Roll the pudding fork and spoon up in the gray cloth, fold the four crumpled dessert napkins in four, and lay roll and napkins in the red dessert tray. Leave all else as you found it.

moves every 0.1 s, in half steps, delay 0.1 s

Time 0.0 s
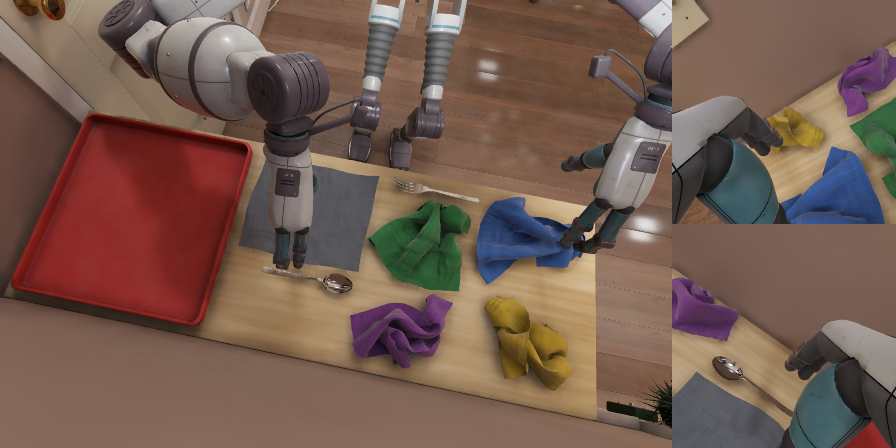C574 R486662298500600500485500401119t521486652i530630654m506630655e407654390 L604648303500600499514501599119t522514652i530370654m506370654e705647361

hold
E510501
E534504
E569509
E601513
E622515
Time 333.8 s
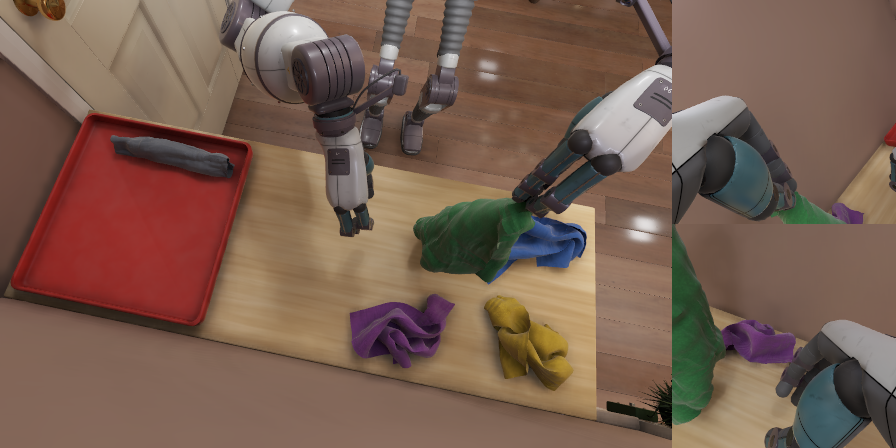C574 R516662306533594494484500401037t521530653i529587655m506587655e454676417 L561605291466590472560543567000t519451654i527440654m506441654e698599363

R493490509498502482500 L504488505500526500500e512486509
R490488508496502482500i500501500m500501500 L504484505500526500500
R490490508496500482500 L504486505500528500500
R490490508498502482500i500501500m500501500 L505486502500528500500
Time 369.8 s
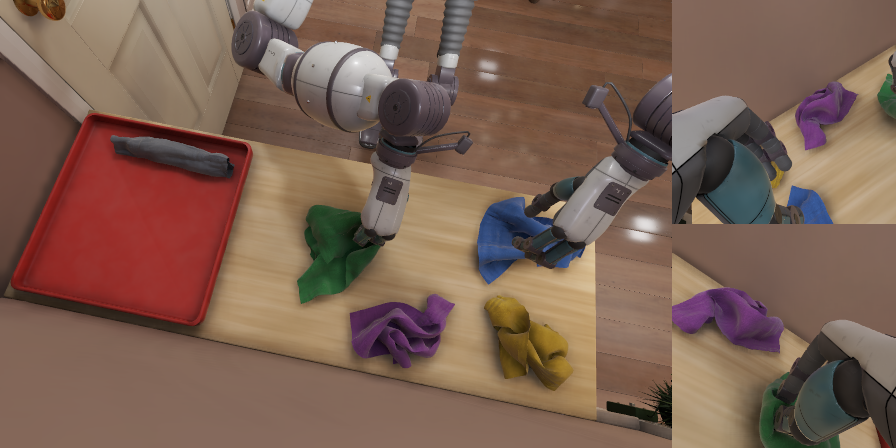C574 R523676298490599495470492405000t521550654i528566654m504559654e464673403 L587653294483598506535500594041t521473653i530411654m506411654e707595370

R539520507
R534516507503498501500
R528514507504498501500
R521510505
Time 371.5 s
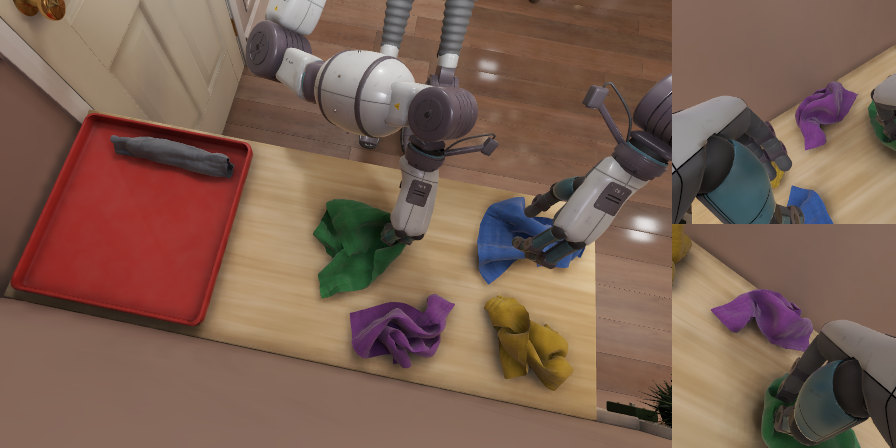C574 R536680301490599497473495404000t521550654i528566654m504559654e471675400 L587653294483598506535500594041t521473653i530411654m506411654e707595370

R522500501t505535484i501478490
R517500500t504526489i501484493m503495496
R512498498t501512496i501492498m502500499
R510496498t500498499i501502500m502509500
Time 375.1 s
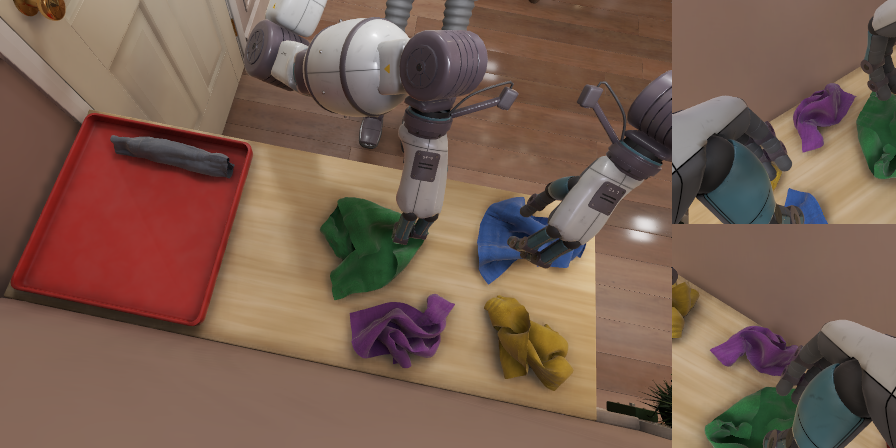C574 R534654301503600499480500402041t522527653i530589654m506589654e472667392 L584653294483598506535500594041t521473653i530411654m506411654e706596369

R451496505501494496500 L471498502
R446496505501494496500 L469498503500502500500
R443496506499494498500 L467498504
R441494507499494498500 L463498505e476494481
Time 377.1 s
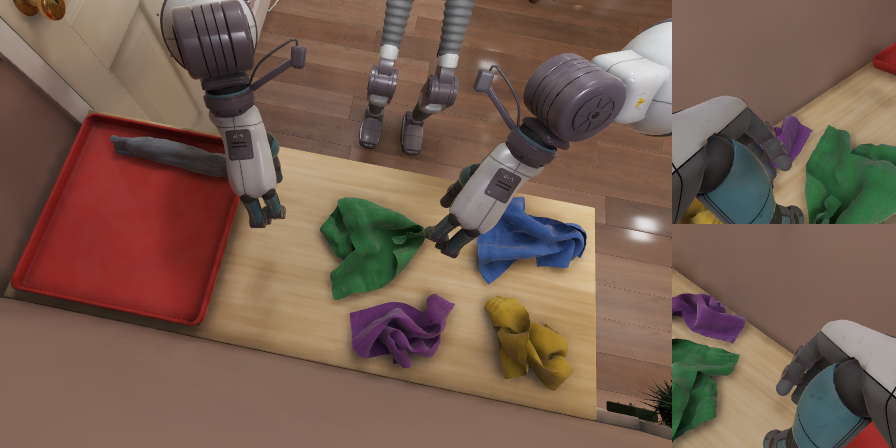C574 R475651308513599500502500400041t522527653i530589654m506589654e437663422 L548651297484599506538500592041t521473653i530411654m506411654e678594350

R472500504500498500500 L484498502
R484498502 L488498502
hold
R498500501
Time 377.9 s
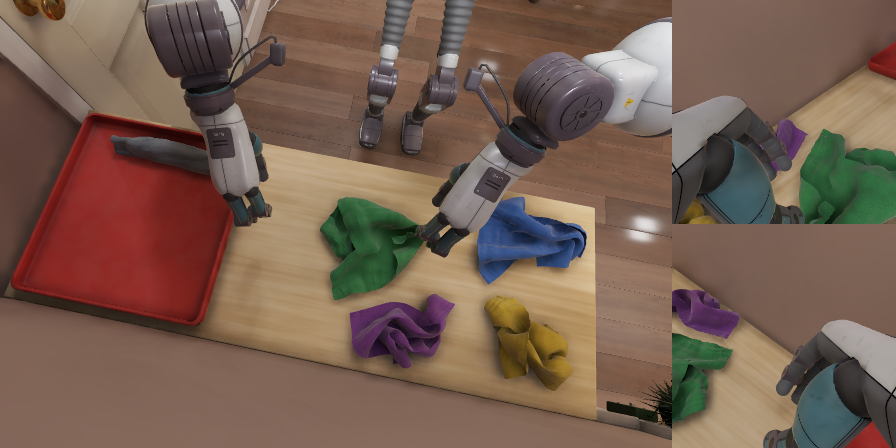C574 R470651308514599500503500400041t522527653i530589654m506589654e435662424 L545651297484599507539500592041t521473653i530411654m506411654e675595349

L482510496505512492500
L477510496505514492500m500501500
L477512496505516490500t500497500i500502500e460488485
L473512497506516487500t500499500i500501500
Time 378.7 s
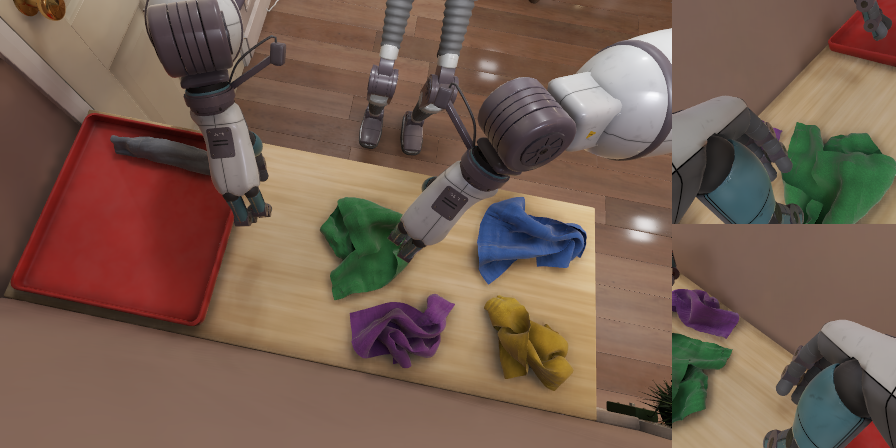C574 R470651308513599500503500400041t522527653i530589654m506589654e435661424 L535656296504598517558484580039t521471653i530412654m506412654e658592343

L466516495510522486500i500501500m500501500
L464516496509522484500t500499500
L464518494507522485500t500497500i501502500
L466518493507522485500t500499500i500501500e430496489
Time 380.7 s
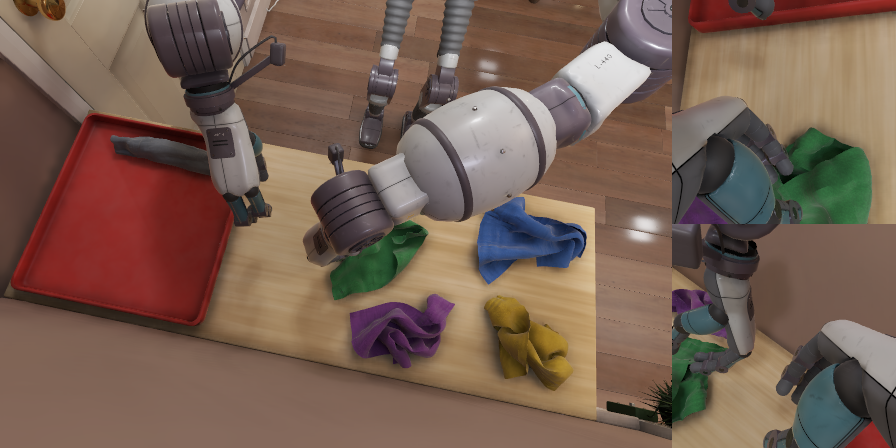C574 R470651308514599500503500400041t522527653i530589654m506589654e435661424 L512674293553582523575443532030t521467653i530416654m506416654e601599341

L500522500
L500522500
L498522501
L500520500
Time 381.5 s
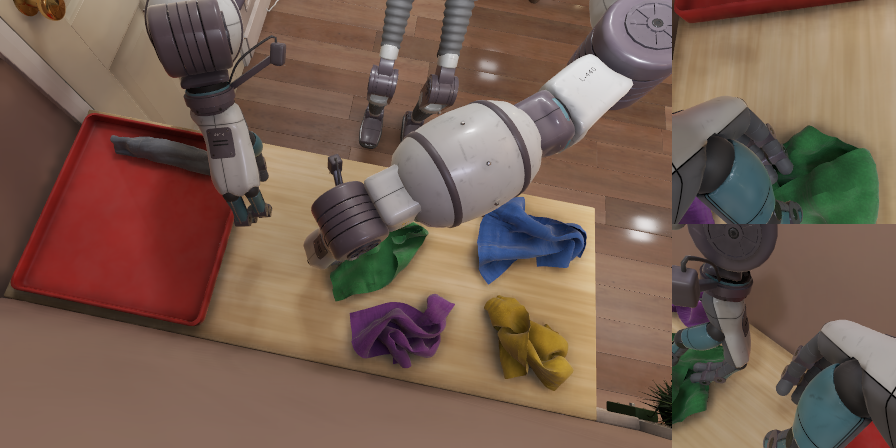C574 R470651308514599500503500400041t522527653i530589654m506589654e435661424 L512682293553582522575443532032t521468653i530415654m506416654e600604341

hold
hold
hold
L498496505t500502500i500499500m500498500
L498494511
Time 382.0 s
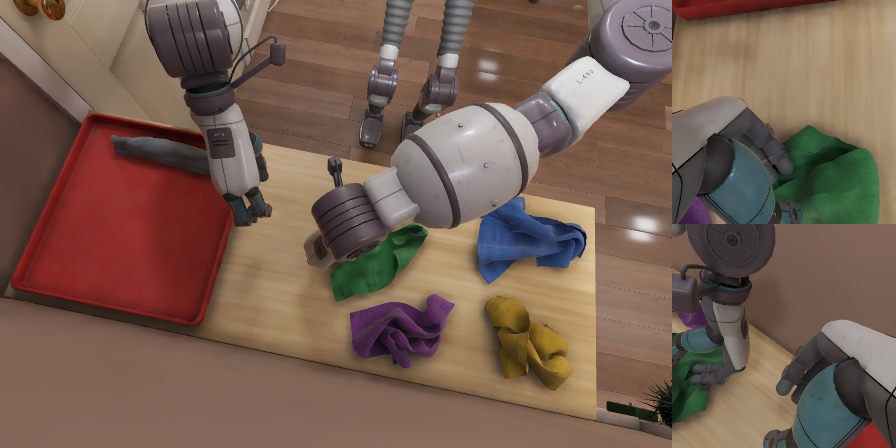C574 R470651308514599500503500400041t522527653i530589654m506589654e435661424 L512683293553582522575443532032t521468653i530415654m506416654e600605342

L496490518500502500500t500503500i500498500m500497500
L496490523e509486497
L494490524t500502500i500497500m500497500
L495494521i500498500m500499500
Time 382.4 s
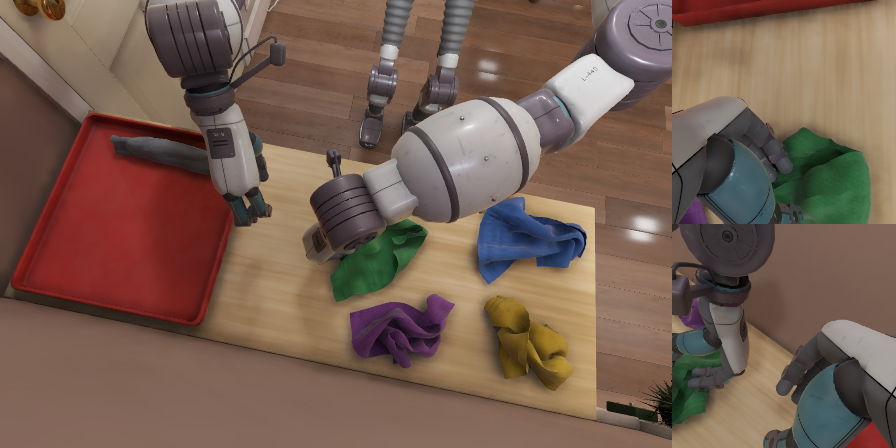C574 R470651308514599500503500400041t522527653i530589654m506589654e435662424 L511682297553582522576443532037t521471653i530414654m506413654e602603341

L494498519t500502500i500498500m500498500
L495502521
L493506522i500499500
L493506522t500501500i500499500m500499500
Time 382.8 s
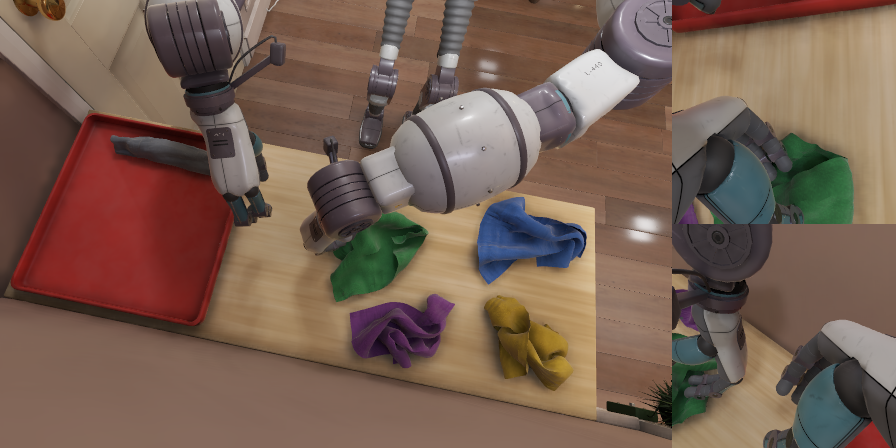C574 R470651308514599500503500400041t522527653i530589654m506589654e435662424 L510681300553582522576443532040t521472653i530412654m506411654e603603341

L493508522
L495508521t500502500i500499500m500499500
L496506518
L499504515
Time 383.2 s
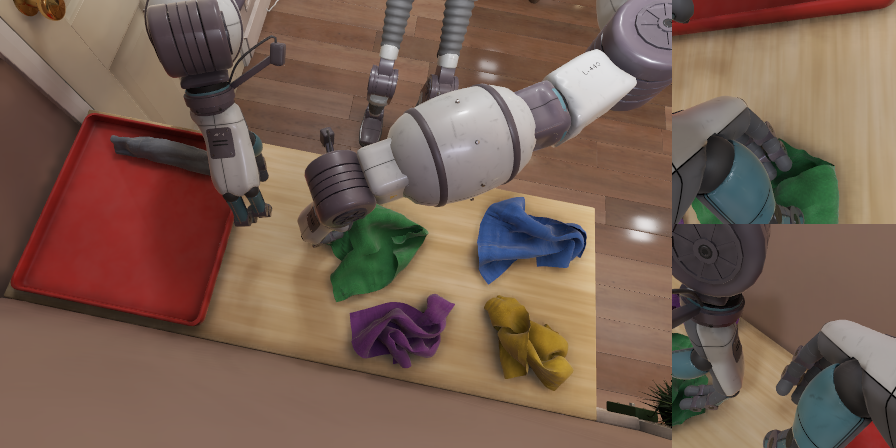C574 R470651308514599500503500400041t522527653i530589654m506589654e435662424 L509683305553582522576443532042t521473653i530411655m506410654e603604341

L503502514
L506502511
L512500509
L517500506
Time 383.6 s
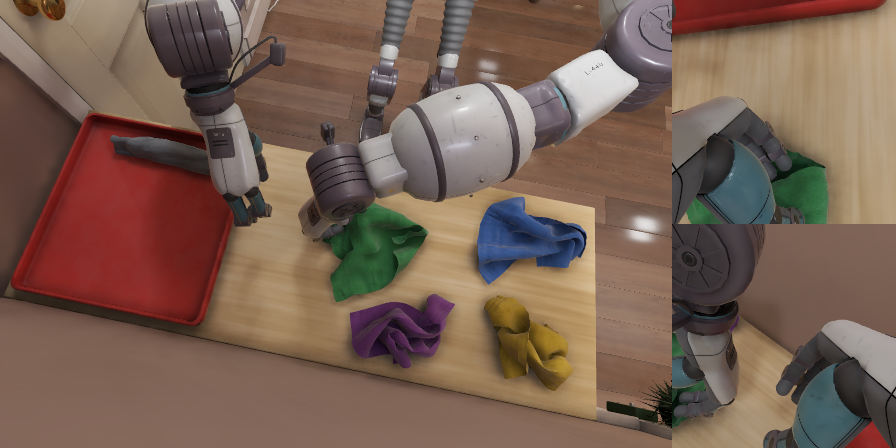C574 R470651308514599500503500400041t522527653i530589654m506589654e435662424 L509683308553582522576443532044t521474653i530410655m506410654e605604340

L521500505e522492496
L521500505
L518500504
L517500500
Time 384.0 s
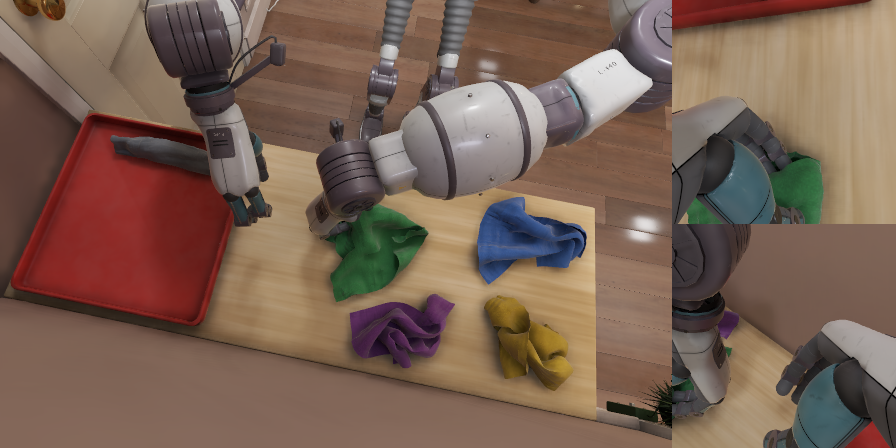C574 R470651308514599500503500400041t522527653i530589654m506589654e435661424 L513683309553582522576443532044t521474653i530410655m506410654e609603340

L514496497
L511492494
L507490491
L506488487
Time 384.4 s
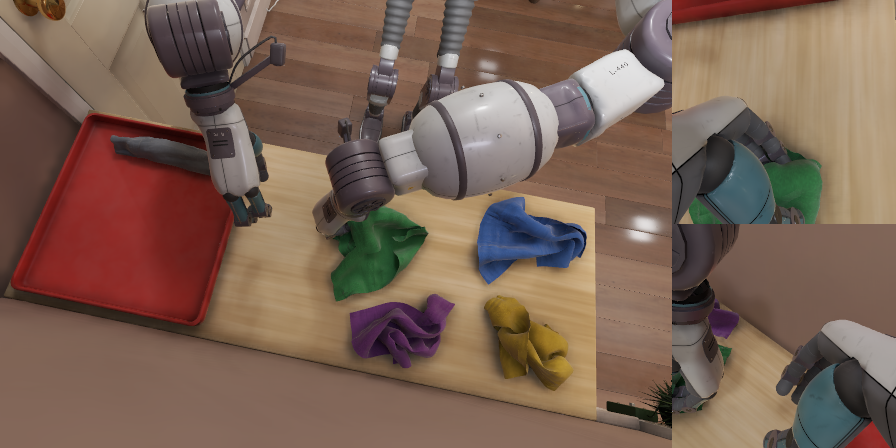C574 R470651308514599500503500400041t522527653i530589654m506589654e435662424 L516683309553582522576443532044t521474653i530410655m506410654e612602339

L505486485
L505488485
L505492485
L506496483
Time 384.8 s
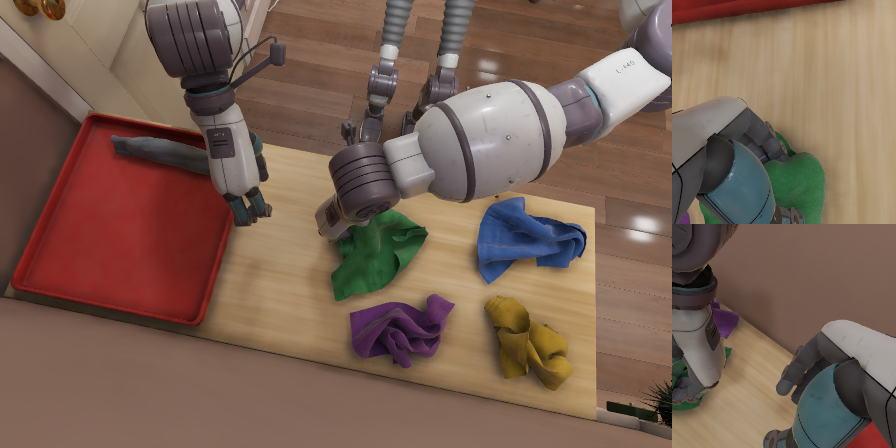C574 R470651308514599500503500400041t522527653i530589654m506589654e435661424 L517680306553582522576443532044t521474653i530410655m506410654e613601339

L508498480
L507498478
L507498478
L507498478
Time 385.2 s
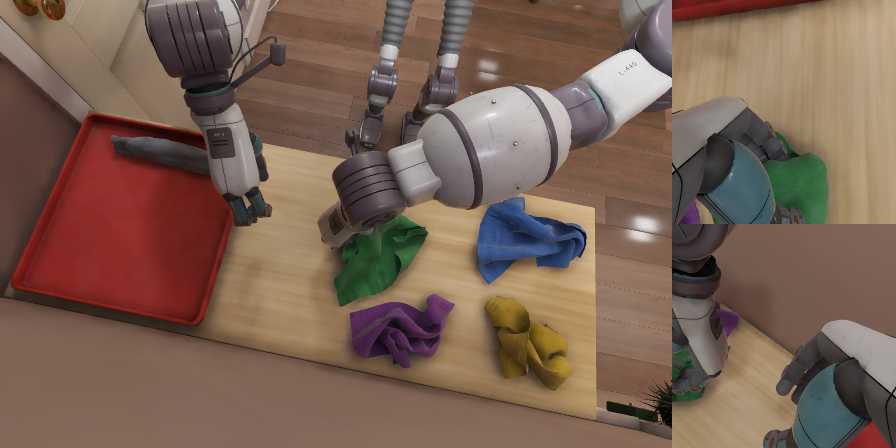C574 R470651308514599500503500400041t522527653i530589654m506589654e435661424 L518679302553582522576443532044t521474653i530410655m506410654e613602339

L507498478
L506498481e498494501
L505500483e498492501
L504500488
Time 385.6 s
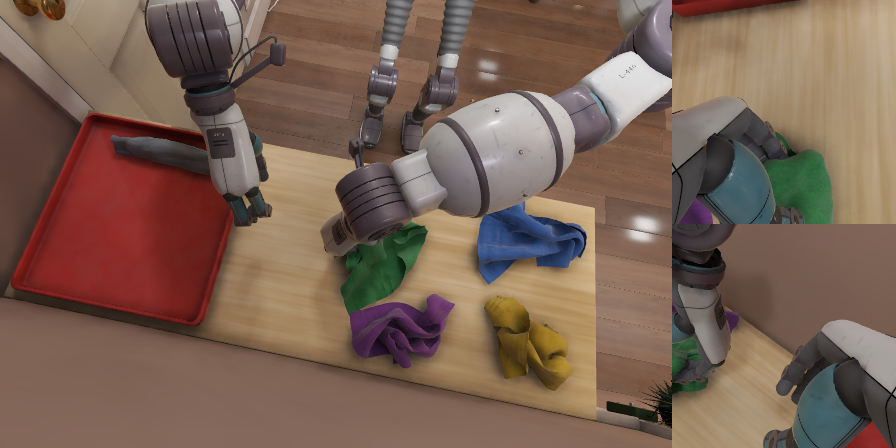C574 R470651308514599500503500400041t522527653i530589654m506589654e435662424 L520679298553582522576443531044t521474653i530410655m506410654e612602339

L502500493
hold
hold
hold
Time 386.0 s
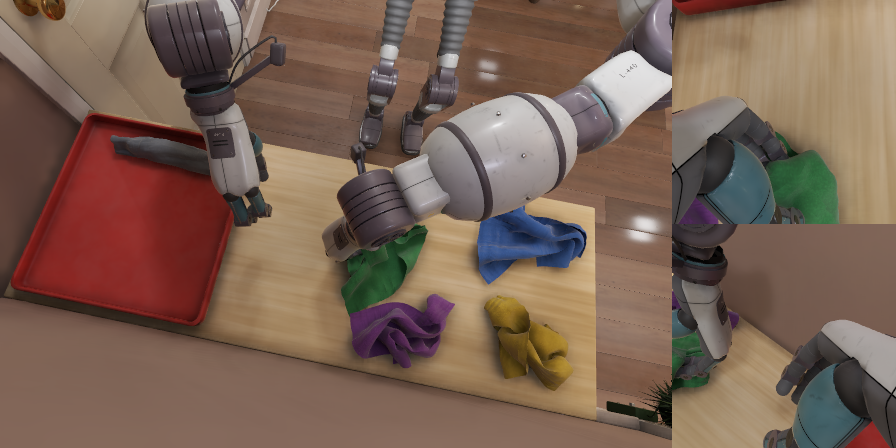C574 R470651308514599500503500400041t522527653i530589654m506589654e435662424 L520679296553582522576443531044t521474653i530410655m506410654e611601339

Lt501496500i500503500m500503500
Lt501495500i500505500m500505500
Lt501495500
Lt500496500i500505500m500505500
Lt500496500i500505500m500505500
Li500505500m500505500
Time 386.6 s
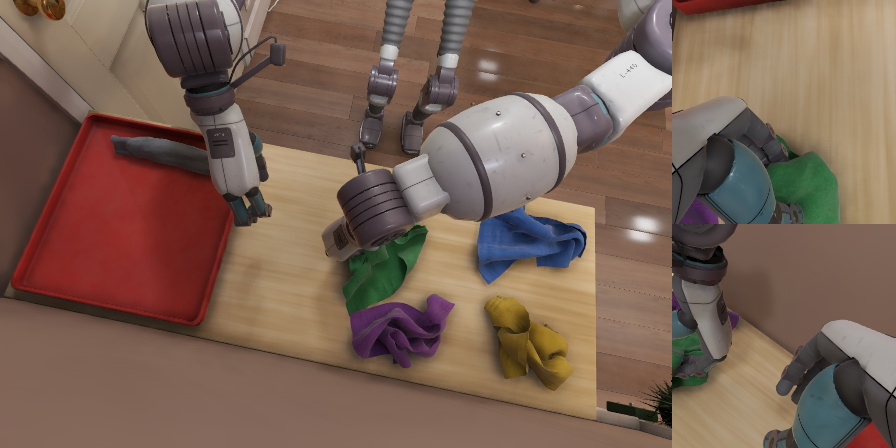C574 R470651308514599500503500400041t522527653i530589654m506589654e435662424 L520679296553582522576443532034t522469653i530415655m506415654e611601339

Lt500496500i500505500m500505500
Lt500496500i500505500m500505500
Lt500496500i500505500m500505500
Lt500496500i500505500m500505500
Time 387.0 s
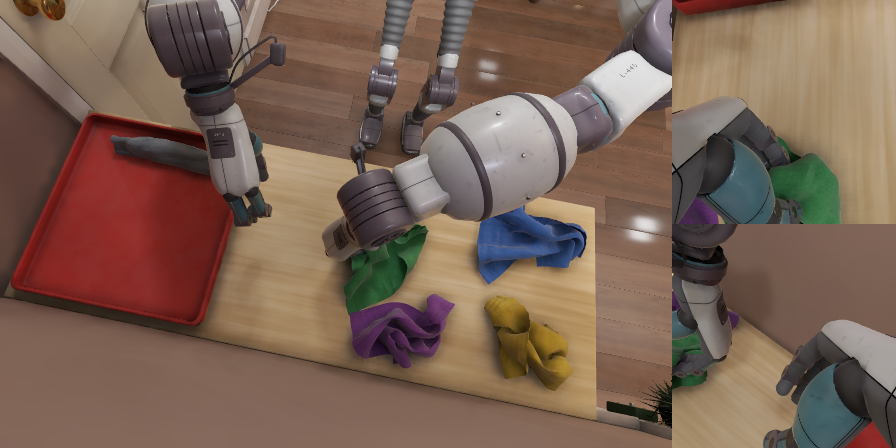C574 R470651308514599500503500400041t522527653i530589654m506589654e435662424 L520679296553582522576443532023t522465653i530421655m506421654e611601339

Lt500496500i500505500m500505500
Lt500496500i500505500m500505500
Lt500496500i500505500m500505500
Lt499496500i500505500m500505500
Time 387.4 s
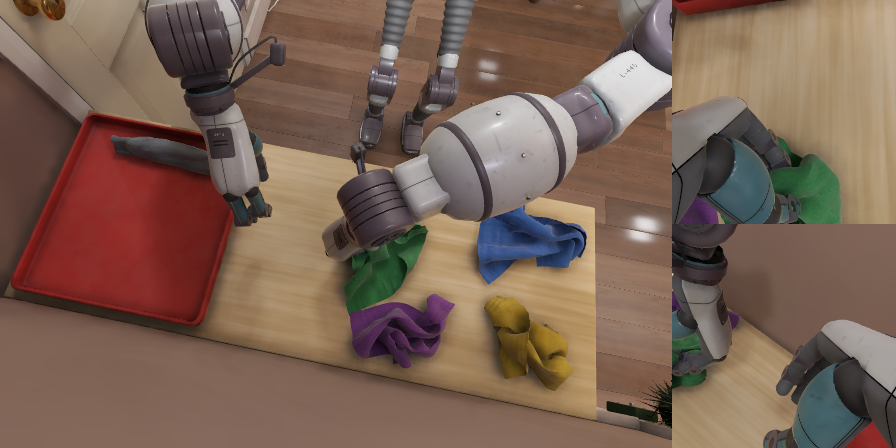C574 R470651308514599500503500400041t522527653i530589654m506589654e435662424 L520679296553582522576443532013t522460653i530427655m506427655e611601339

Lt499495500i500506500m500505500
Lt500495500i500506500m500505500
Lt500495500i500506500m500505500
Lt500495500i500506499m500505500
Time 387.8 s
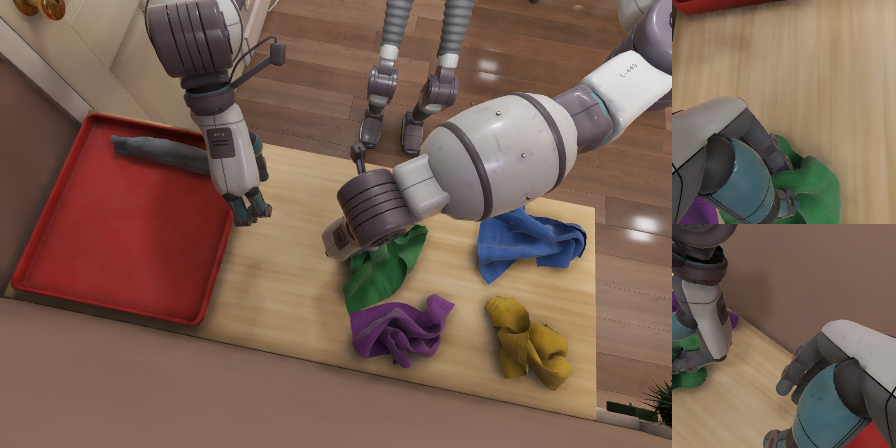C574 R470651308514599500503500400041t522527653i530589654m506589654e435662424 L520679296553582522576443532001t521455653i530434655m506433655e611601339

Lt500495500m500505500
Lt500494500
Lt501492498i499506498m500503499
Lt502478492i499515494m500507496
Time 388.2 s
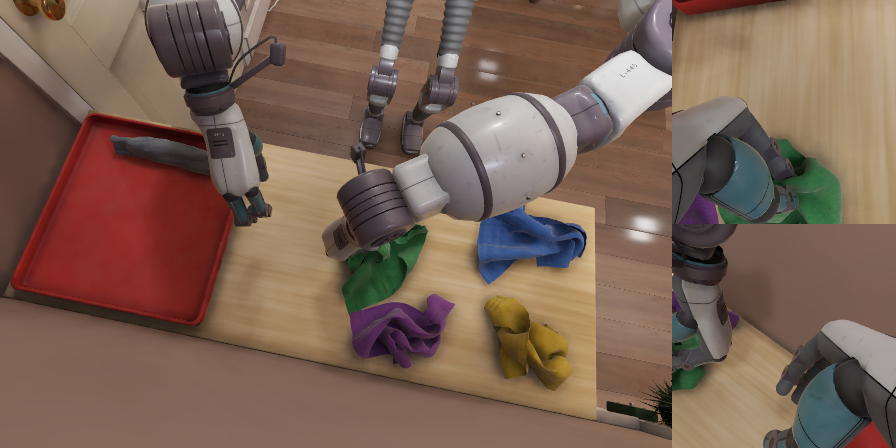C574 R470651308514599500503500400041t522527653i530589654m506589654e435662424 L520679296553582522576443532000t521453654i530436655m506438656e611601339

Lt504466485i498524489m501512493
Lt505462483i498526488m501513493
Lt505463483
hold
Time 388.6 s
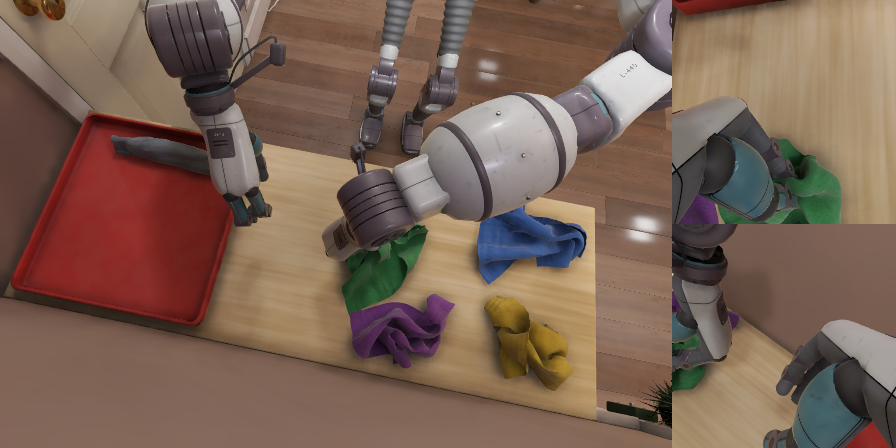C574 R470651308514599500503500400041t522527653i530589654m506589654e435662424 L520679296553582522576443532000t520451654i531439655m506438655e611601339

hold
hold
hold
hold
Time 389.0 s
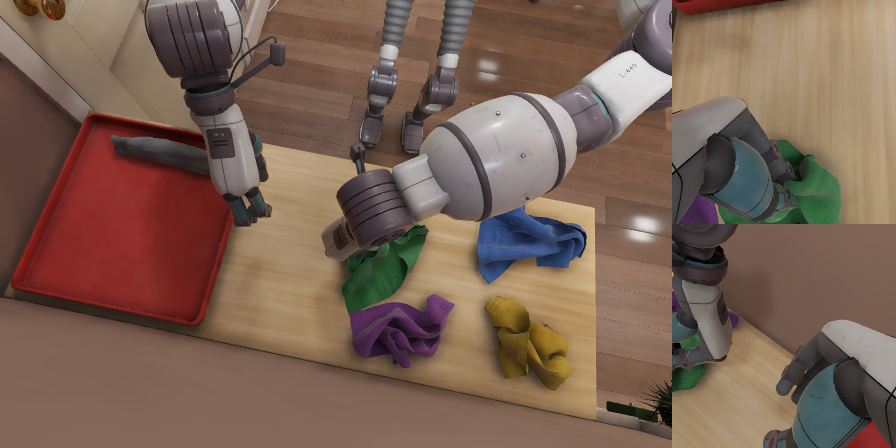C574 R470651308514599500503500400041t522527653i530589654m506589654e435662424 L520679296553582522576443532000t519450653i530439654m505438655e611601339

hold
hold
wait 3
L503492501499498503500
L503484501498494505500
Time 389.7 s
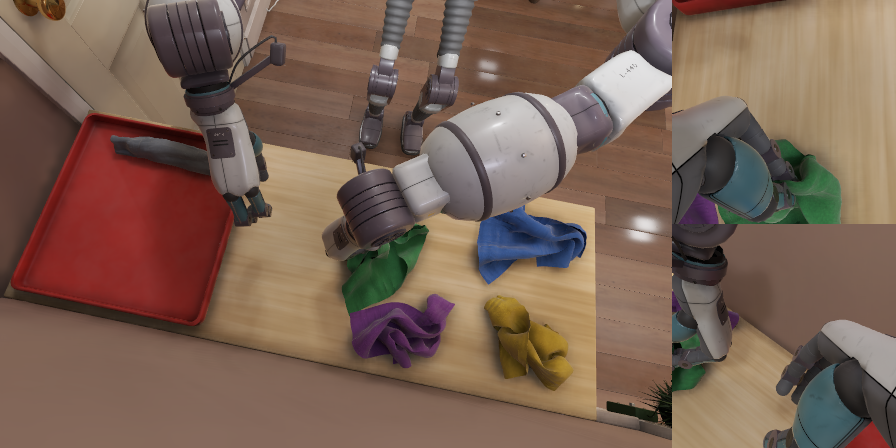C574 R470651308514599500503500400041t522527653i530589654m506589654e435662424 L520679296553582522576443532000t519450653i530439654m505438655e611601339

L505476502495492508500
L505472502495490510500
L507468502495488510500
L505466502496488512500
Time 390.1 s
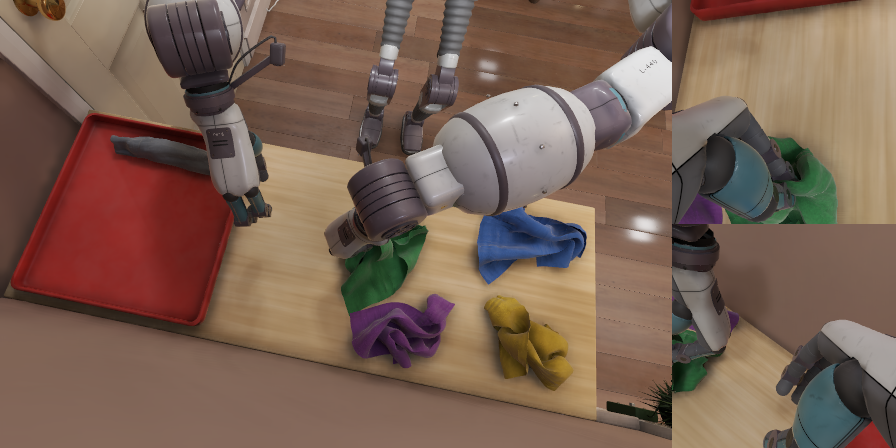C574 R470651308514599500503500400041t522527653i530589654m506589654e435662424 L521675296548585522577448537000t519450653i530439654m505438655e617599339

L506466504494488513500
L508466504494488513500
L508466504493486511500e540478500
L508466504494486513500
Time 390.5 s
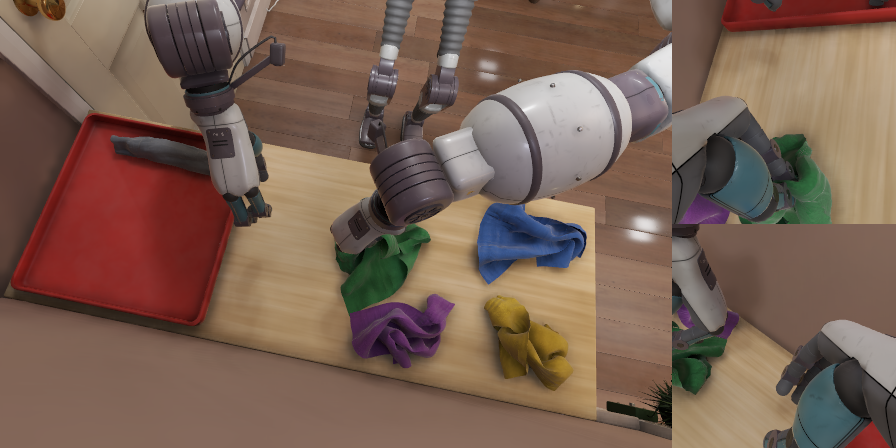C574 R470651308514599500503500400041t522527653i530589654m506589654e435662424 L522668297538590522577456545000t519450653i530440654m505439655e626596338

L506466504492486514500
L510468503492484514500
L510468503491484512500
L510468503491484512500
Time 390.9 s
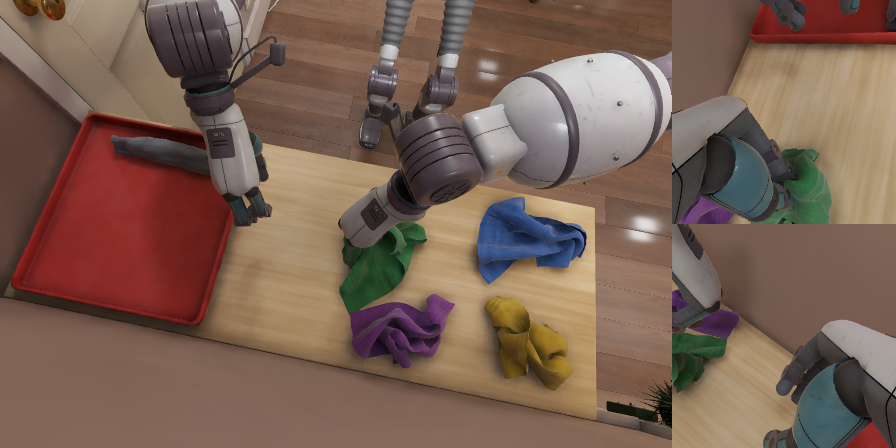C574 R470651308514599500503500400041t522527653i530589654m506589654e435661424 L522661298528594520576465555000t519451653i530440654m505439655e634593338

L510468503490482512500
L512468504490480512500e545480507
L514468503488478515500e548478508
L514466503487478516500
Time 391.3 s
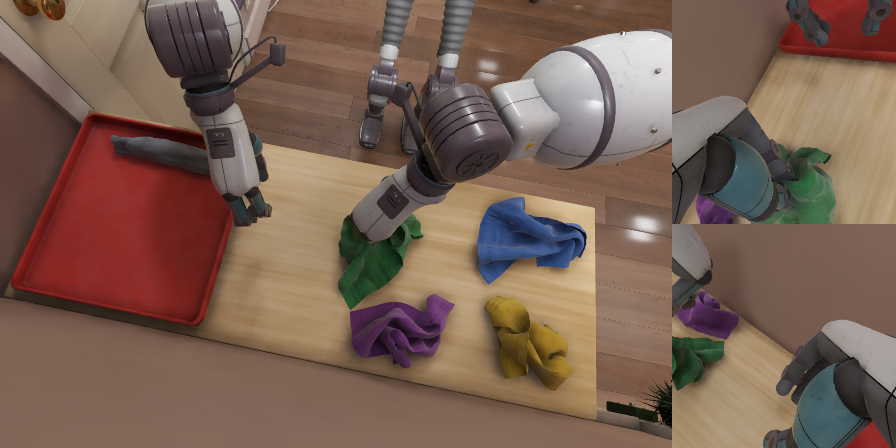C574 R470651308514599500503500400041t522527653i530589654m506589654e435661424 L524655298518597517571476566000t519451654i530440654m505439655e643590339

L517468505486476514500
L517466505486476514500
L517466505486476514500
L516468503484476514500
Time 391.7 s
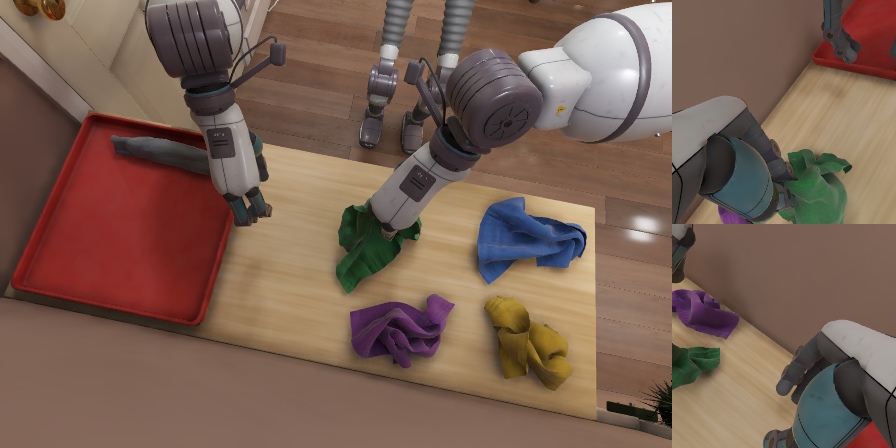C574 R470651308514599500503500400041t522527653i530589654m506589654e435661424 L527648299505599509561490579000t519451654i530440654m505439654e652586341

L516470503486476514500
L514472503486478514500
L514474503488480513500
L512476504487480511500e519496506
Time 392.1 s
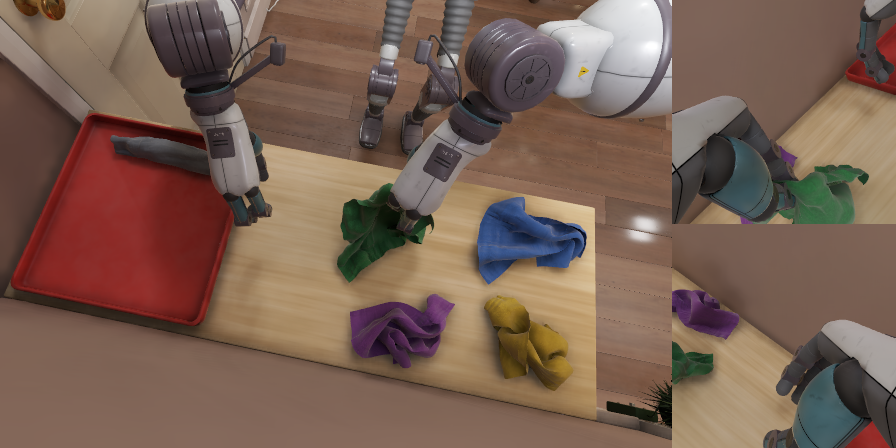C574 R470651308514599500503500400041t522527653i530589654m506589654e435661424 L529642299495600499547504588000t519451654i530440654m505440654e659585343

L511480502488482509500e515490505
L510482503490484508500
L507482502492488507500
L507490502494490507500
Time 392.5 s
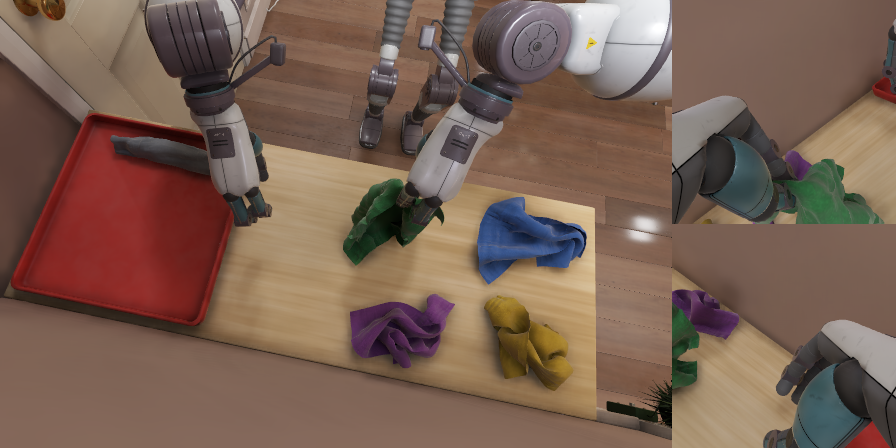C574 R470650308514599500503500400041t522527653i530589654m506589654e435661424 L531637299488599490535514592000t519451654i530440654m505440654e662584344

L504494501
hold
hold
L498500501
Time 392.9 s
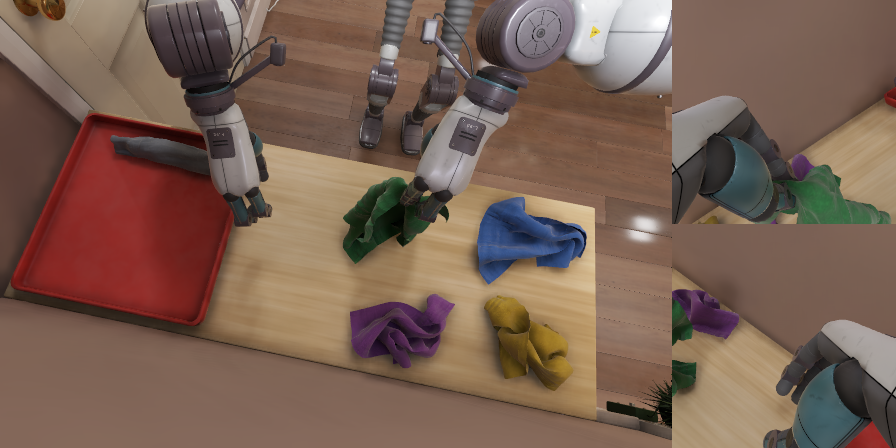C574 R470651308514599500503500400041t522527653i530589654m506589654e435661425 L532636299486598486531518594000t519451654i530440654m505440654e664585345

hold
hold
hold
hold
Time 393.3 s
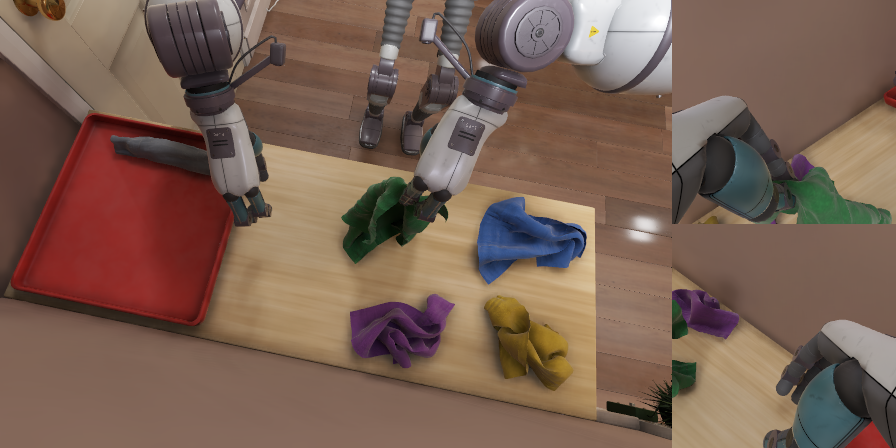C574 R470651308514599500503500400041t522527653i530589654m506589654e435661425 L532636299486598486531517593000t519451654i530440654m505440654e664585345

hold
hold
hold
hold
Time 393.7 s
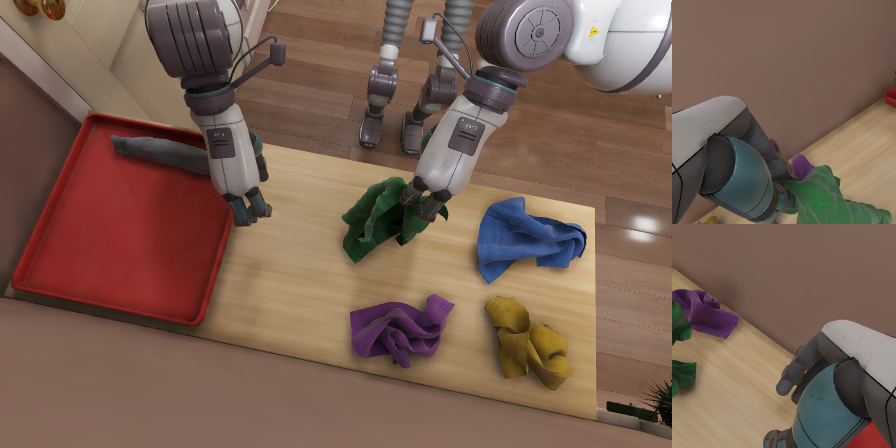C574 R470651308514599500503500400041t522527653i530589654m506589654e435661425 L532636299486598486531517593000t519451654i530440654m505440654e664585345

hold
hold
hold
hold
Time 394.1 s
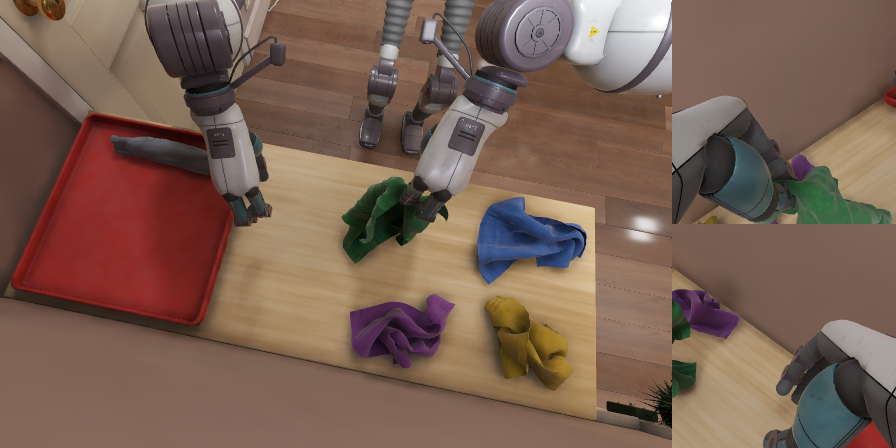C574 R470651308514599500503500400041t522527653i530589654m506589654e435661425 L532636299486598486531517593000t519451654i530440654m505440654e663585345

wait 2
R503498501501500496500 L500496500500502500500
R505496502499500492500 L502494499500506500500
R508496504500500487500 L502490499500510500500
R510496505499502485500 L502490499500512500500
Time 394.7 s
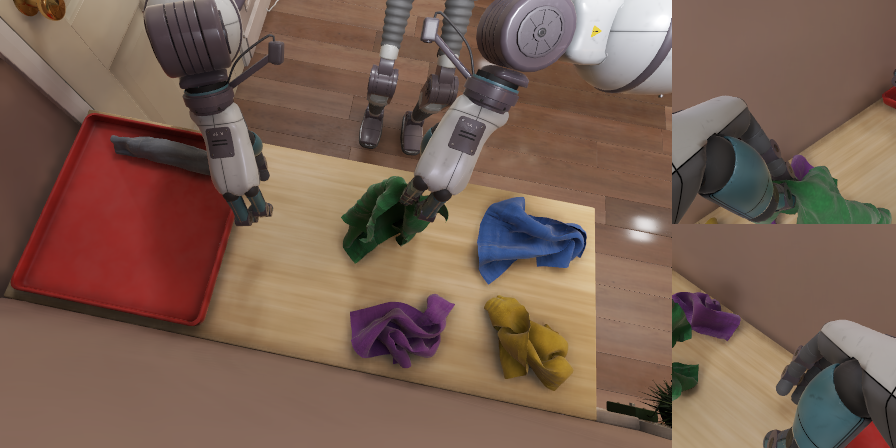C574 R471650308516599500503500400041t522527653i530589654m506589654e435662425 L532635299486598487533517593000t519451654i530440654m505440654e664585345

R510496505499502485500 L504488499500514500500
R510496505498502484500 L504488499500516500500
R513494506499502481500 L504486501501516502500
R514494508499502481500i500501500 L503486501501518502500
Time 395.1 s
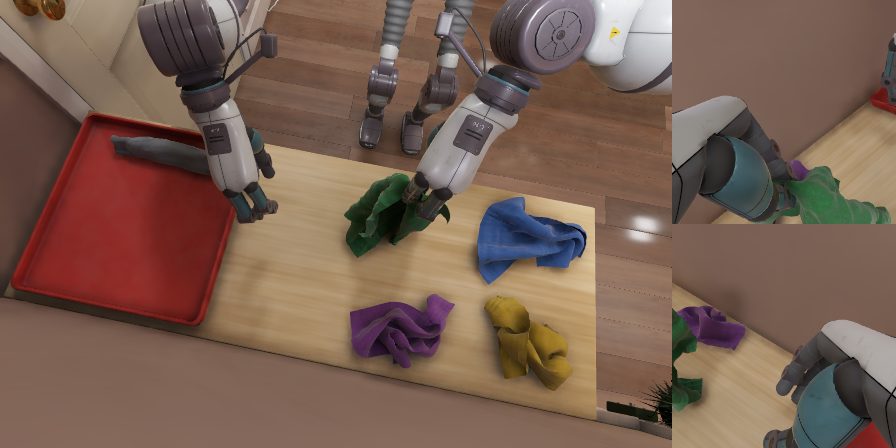C574 R473649309526596499502499400041t522527653i530589654m506589654e437664426 L533633299485598488542517589000t519451654i530440654m505440654e667584346

R515494507499502479500 L502484499501518502500e515488507
R515494507499502479500 L504484499500520500500
R517494506500502477500 L504482501500520500500
R515492507500504477500 L504482501500522500500
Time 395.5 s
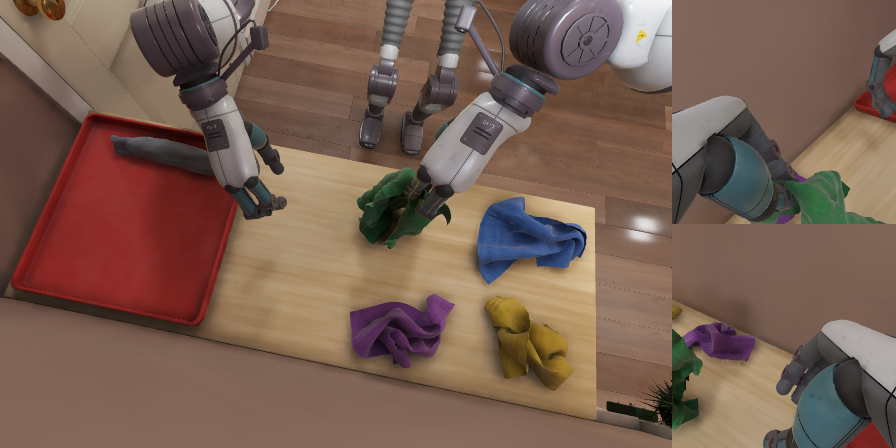C574 R477648311540592498500498400042t522527653i530589654m506589654e439669427 L533630299483598490552517583000t519451654i530441654m505440654e670582347

R518494508499504475500 L504482499501522502500
R518494508499502475500 L504482499501524502500
R518494508499502475500 L504482499500524500500
R518494508499504475500t500499500m500501500 L504480499500524500500
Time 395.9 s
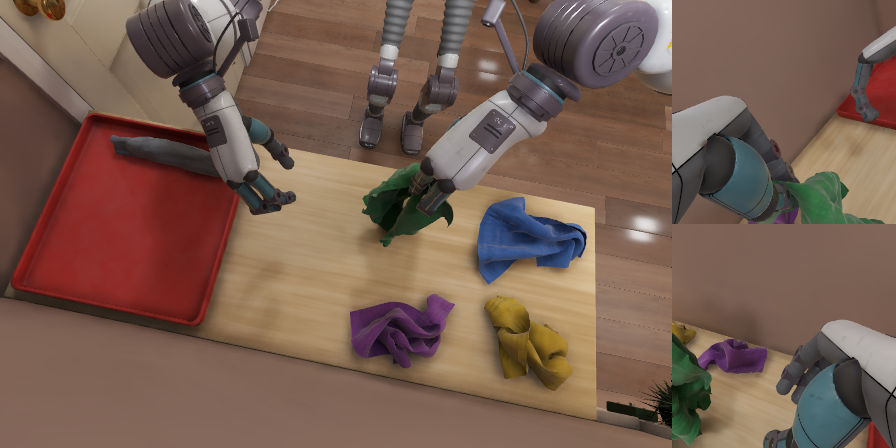C574 R481646312555584497498497400042t522527653i530590654m506589654e443674429 L534626299482598493565518574000t518451654i530441654m505439654e673582349

R521492510499504473500 L502480499500524500500
R521494510499502473500 L503480501501524502500e503494503
R521494510499502473500e535534508 L503480501502524499500
R521494510499502475500 L504478499502524499500
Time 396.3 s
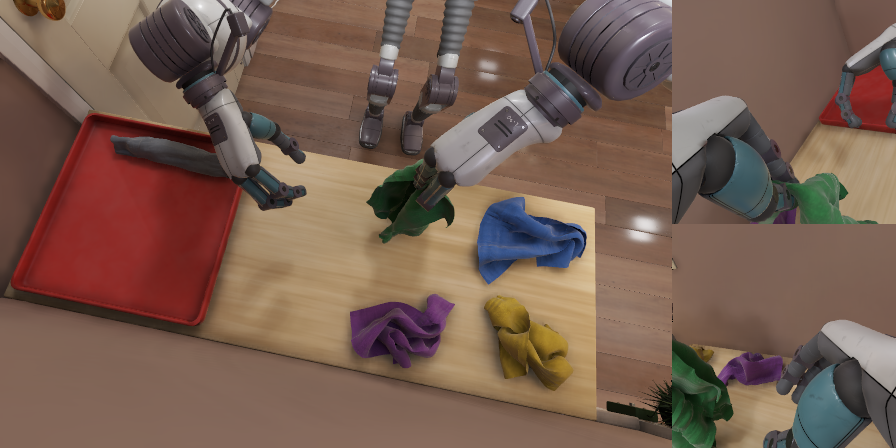C574 R485644314569572494495497400043t522526653i530590654m506590654e448679432 L535622300481598495576518562000t518451653i530441654m505439654e675581349

R521498510499504475500 L504486501502524499500
R519492506499504473500 L504478499501524502500e497502499
R521496510499502473500 L504482501501524502500e497502499
R521494510499502475500i500501500 L504480499500524500500e495504498
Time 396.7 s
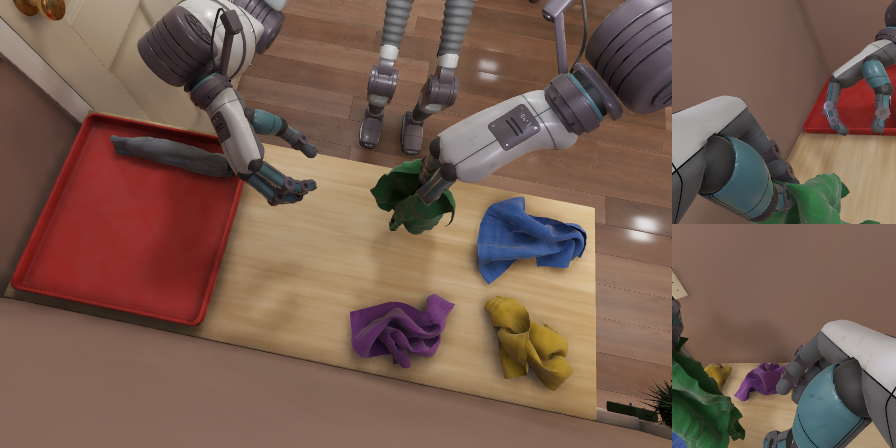C574 R490642315581558492492497400043t522526653i530590654m506590654e455686434 L535618300481598499586517549000t518451653i530441654m505439654e675582349

R520496508499502475500 L504482501500524500500
R520496508497502475500 L502482499500522500500
R520498508498502477500 L502486499502522499500
R518494508499502479500 L502482499500520500500
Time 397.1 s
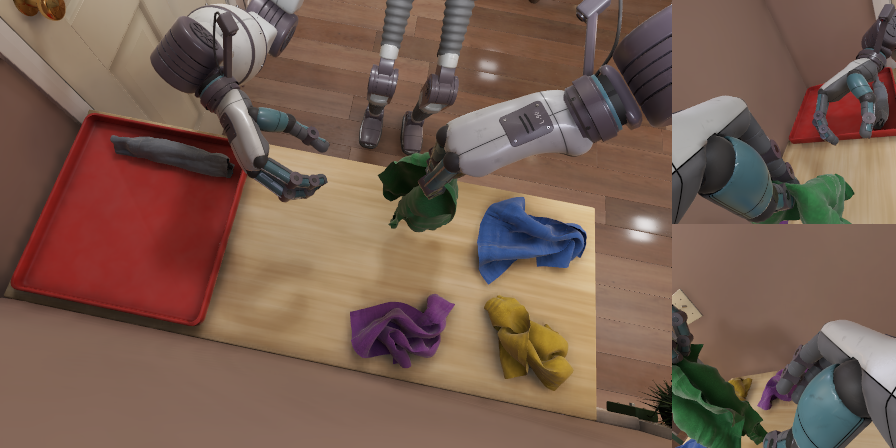C574 R494641317590543490490498400043t522526653i530590654m506590654e463691437 L536615300481598502592517534000t518451653i530441654m505439655e674584349

R517496506501502478500 L502484499500520500500
R517498506501502478500 L503484501500518500500
R517496506499502481500e538528505 L502486499500518500500
R513496506498502484500t500499500m500501500 L502486499500516500500e487502494
